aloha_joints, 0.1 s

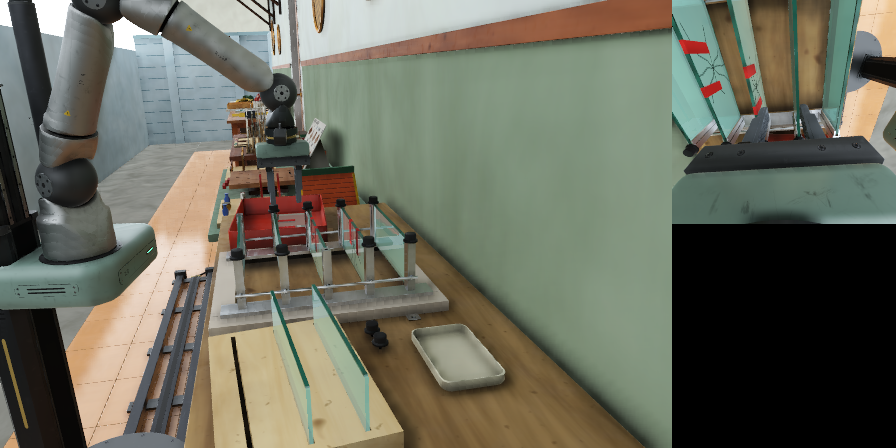R joints 25 20 35 111 -15 53 -83, 493 35 987, 0 0 -100, -98 -18 0, 44. Torso joints 502. Base. Camera 623 -1026 1253, -2 95 -30, 100 1 -4
[0.433, 0.355, 0.613, 1.938, -0.256, 0.927, -1.445, 0.40, 0.502, 0.000, 0.000, 0.000]

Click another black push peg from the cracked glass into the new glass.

[0.317, 0.411, 0.613, 1.863, -0.286, 0.955, -1.328, 0.40, 0.502, 0.000, 0.000, 0.000]
